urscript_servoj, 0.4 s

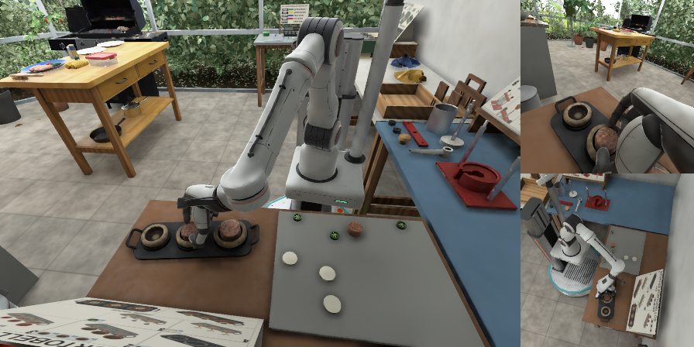R joints 15 18 106 -72 83 131, 532 -320 36, 27 -33 -91, -75 -66 1, 30, tips 24 31 155, 23 102 157, 9 62 97, -14 59 85, -31 59 77. Torso joints 340. Camera 890 -6 580, -75 -22 -63, -25 97 -3
servoj([0.2670, 0.3068, 1.8478, -1.2507, 1.4407, 2.2918])
rq_move(199)
set_thumb([0.024, 0.031, 0.155])
set_index([0.023, 0.102, 0.157])
set_middle([0.009, 0.062, 0.097])
set_ring([-0.014, 0.059, 0.085])
set_little([-0.031, 0.059, 0.077])
set_torso([0.340])

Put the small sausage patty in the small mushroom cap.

servoj([0.2461, 0.2326, 1.8615, -1.2550, 1.4797, 2.2192])
rq_move(200)
set_thumb([0.023, 0.031, 0.155])
set_index([0.023, 0.102, 0.156])
set_middle([0.009, 0.062, 0.105])
set_ring([-0.014, 0.056, 0.091])
set_little([-0.031, 0.057, 0.082])
